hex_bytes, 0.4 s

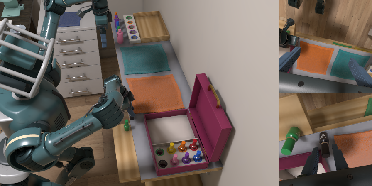R -41 1055 943, 37 93 7, -17 0 98, 30. L -165 755 1114, 0 100 0, -17 0 98, 110. Base. Camera 1910, 0 70 71, 100 1 0

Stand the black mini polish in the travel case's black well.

8038008047FF7FF7FED9E800800800800800800000800800800
